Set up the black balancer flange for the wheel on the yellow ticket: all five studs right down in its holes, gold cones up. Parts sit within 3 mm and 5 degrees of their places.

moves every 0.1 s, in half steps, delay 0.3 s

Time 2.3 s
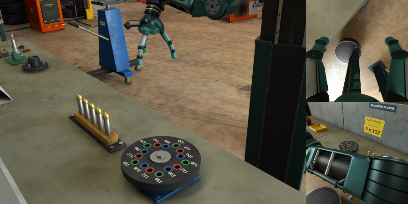C526 R496592550499600501557500582148t500416653i573542653m427542653e555542519

hold
R499494486500498502500t500506500i495497500m505497500
R497486466500498504500t500512500i490494500m510494500
R493480441501494508500t500511500i490494500m510494500
R488476421501492512500t500509500i491495500m509495500
R487478407501490516500t500506500i491495500m509495500
R488482403501488518500t500505500i491495500m509495500
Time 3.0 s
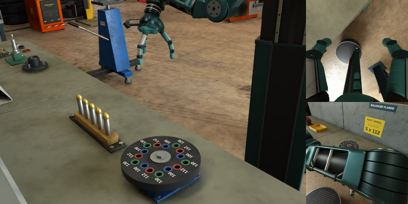C526 R496590545497600501556501583134t500425653i565538653m435538653e556543517

R486484401500488520500t500505500i491495500m509495500
R486486401500488520500t500507500i491495500m509495500
R486490401500486520500t500508500i490495500m509495500
R488492401502486522500t500508500i490494500m510494500
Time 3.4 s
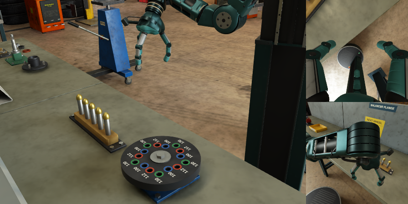C526 R493586526485599501549506587112t500433653i555532653m445532653e561550506

R488492401502486522500t500508500i490494500m510494500
R488494399500486522500t500508500i490494500m510494500
R486496401500486520500t500508500i490494500m510494500
R486498403501488518500t500508500i489494500m511494500
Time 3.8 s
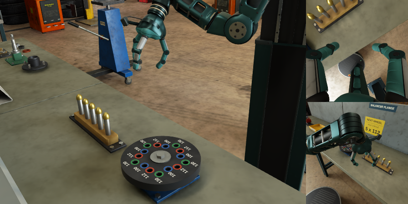C526 R490584507472596501540511591093t500441653i545526653m454526653e567556496

R487498411501490516500t500511500i489494500m511494500
R488498419499492514500t500512500i489493500m511493500
R489498433499492512500t500513500i490494500m510494500
R492500447499494508500t500513499i494497499m506497499
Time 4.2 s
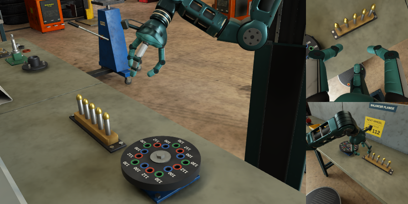C526 R486583486458591499529515594068t500451653i534519653m466519653e574559487

R497500468t500513499i496498499m504498499
R499500486t500504499i494497498m506497498
R498500498500500502500t500512495i481489491m519489491
Rt500503500i500500501m500500501
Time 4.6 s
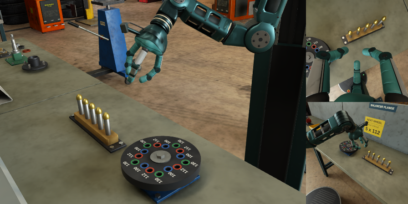C526 R484582471451587496523517596038t500468653i521512653m478513653e577560483

Ri505503502
R502500500t500499503m490506504
R502500498 B500500499
B501500497
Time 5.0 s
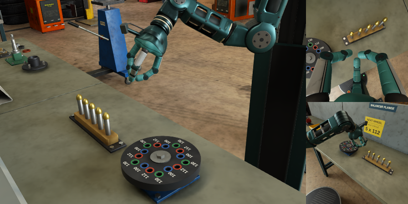C526 R484582470450586496522517596018t500477650i513507650m487507650e577560483

R502498500500498500500 B501500496
R502500500 B502500495
R502500498 B502500493
R504500496 B502500492
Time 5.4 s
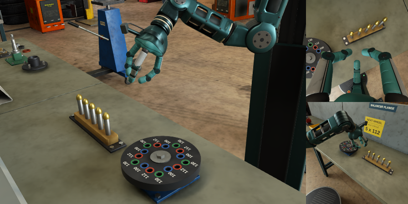C526 R484582470450586497523517596030t500477653i520512652m480512652e578560483

R504500494500498500500 B502500491
R506500492500496500500 B503500490
R509500490500496500500 B504500488
R509500488500496500500 B504500488
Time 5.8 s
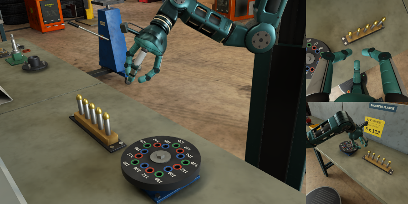C526 R483582471450587497524517596030t500477653i520512652m480512652e577560483

R508500486500496500500 B504500487
R508500486500494500500 B504500486
R510500486500494500500 B504500484
R510500486500494500500 B505500483
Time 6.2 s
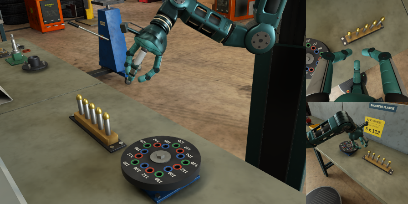C526 R483582472450586497524517596030t500477653i520512652m480512652e577560482

R512500484500494500500 B505500482
R512500482500494500500 B506500482
R511500480500494498500 B506500481
R513500479500492498500 B506500480
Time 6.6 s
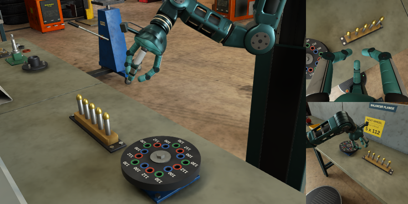C526 R483582473450586498525517595030t500477653i520512652m480512652e577561481

R513500479500492500500 B506500479
R514500479500492500500 B506500478
R516500476500492500500 B507500478
R515500474498492500500 B507500477
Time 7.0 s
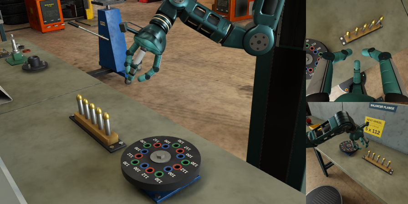C526 R483582473450587498525517595030t500477653i520512652m480512652e576561480

R515500474498492500500 B507500477
R514500474500490500500 B507500476
R516500473500490500500 B507500475
R518500473500490500500 B507500475
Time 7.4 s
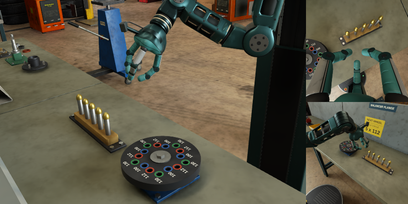C526 R483582474450587498526517595030t500477653i520512652m480512652e576561479

R517500472500490500500 B508500475
R516500472500490500500 B508500475
R516500472500490500500 B508500474
R517500471500490500500 B507500474
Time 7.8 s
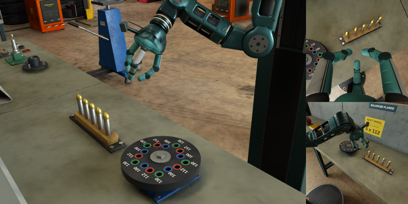C526 R483582474450587498526517595030t500477653i520512652m480512652e575562477

R519500470500490500500 B508500474
R518500470500490500500 B508500474
R518500469500490500500 B508500474
R517500469499490498500 B507500474
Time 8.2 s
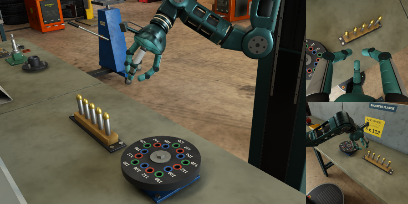C526 R483582475450587499526517595030t500477653i520512652m480512652e575562476

R517500471499490498500 B507500474
R517500470498490501500 B508500474
R516500470498490501500 B508500475
R515500470500490500500 B507500476
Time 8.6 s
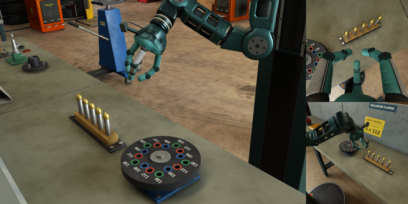C526 R483582475450587499527517595030t500477653i520512652m480512652e574562474

R515500469500490500500 B507500476
R517500470500490500500 B507500476
R517500472500490500500 B507500476
R516500474500490500500 B507500477
